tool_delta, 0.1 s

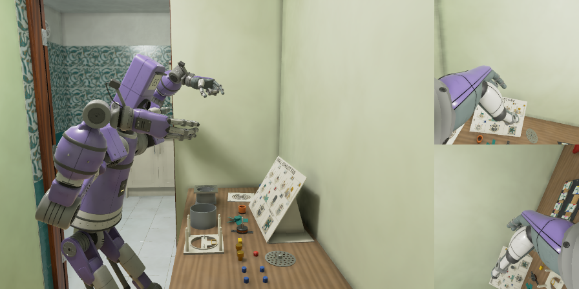R -105 75 919, 61 -2 79, 74 36 -57, 96, tips 15 -12 123, 21 106 124, 4 106 125, -13 107 122. L -15 13 1467, 37 61 -70, -92 14 -36, 46, tips 15 -5 124, 15 -89 125, 6 -44 75, -10 -40 66. Base. Camera 1455, 0 16 99, 100 1 0

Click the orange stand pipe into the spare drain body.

R500500500 L500500500500500500499t500500500i500500500m500500500r500500500 B518481500
